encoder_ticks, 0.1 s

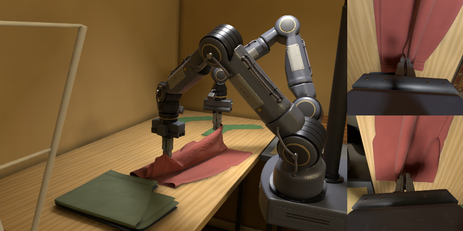R joints 7 19 12 112 -29 55 -68, 406 -221 116, -1 1 -100, 100 2 -1, 4. L joints -10 43 11 90 -32 58 -64, 499 87 82, 0 0 -100, -98 20 0, 4. Torso joints 452. Base. Camera 50 1183 507, 36 -91 -23, -93 -37 3
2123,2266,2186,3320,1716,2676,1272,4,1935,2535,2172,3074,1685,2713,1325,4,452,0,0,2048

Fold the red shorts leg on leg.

2120,2288,2200,3233,1728,2742,1213,0,1938,2550,2187,3016,1688,2757,1269,0,452,0,0,2048
